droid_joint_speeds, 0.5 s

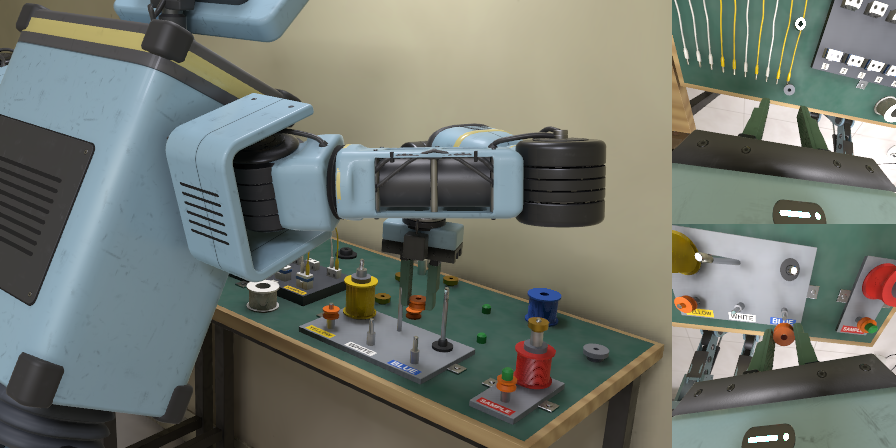R joints 131 64 -110 135 -92 80 -130, 365 -263 115, 0 0 -100, 35 -93 0, 27. L joints 132 82 -100 132 94 -92 50, 360 365 161, -1 0 -100, 0 -100 0, 39. Torso joints 395. Base. Camera -593 -968 605, 70 64 -30, 68 -73 3

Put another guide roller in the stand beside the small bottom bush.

[-0.04, 0.00, -0.01, 0.00, -0.04, -0.02, 0.00, 1.00, 0.00, 0.00, 0.00, 0.00, 0.00, 0.00, 0.00, 0.64, 0.000, 0.000, 0.000, 0.000]
